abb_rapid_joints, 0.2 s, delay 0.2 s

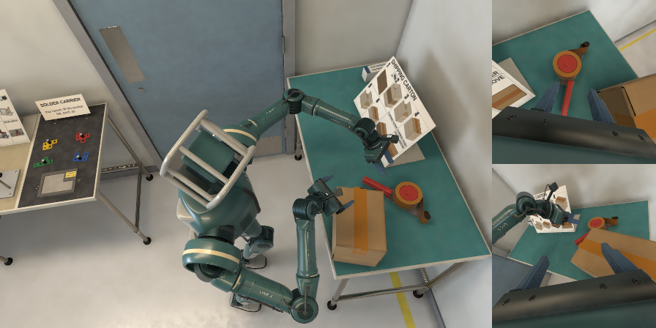R joints 67 14 -56 121 -137 81 51, 434 92 345, 55 64 -54, 66 -73 -19, 99. L joints 78 55 -77 83 -97 55 0, 627 291 203, 53 -28 -80, -46 -89 0, 55. Torso joints 444. Base. Camera 321 -494 1468, -17 50 -85, 98 15 -11
T_ROB_R: MoveAbsJ [66.7,14.1,-56.0,121.1,-136.8,81.4,51.2], vmax, fine, tool0;
T_ROB_R: g_MoveTo 99.1;
T_ROB_L: MoveAbsJ [77.7,54.6,-77.1,83.1,-97.3,55.3,0.2], vmax, fine, tool0;
T_ROB_L: g_MoveTo 54.8;
Set_torso [444.0];
Set_base [0.0,0.0,0.0];

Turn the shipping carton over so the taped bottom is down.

T_ROB_R: MoveAbsJ [66.4,14.2,-56.1,121.2,-137.0,81.3,51.2], vmax, fine, tool0;
T_ROB_L: MoveAbsJ [77.4,54.5,-77.0,83.0,-97.5,55.1,0.2], vmax, fine, tool0;
Set_torso [404.8];
Set_base [0.0,0.1,0.0];
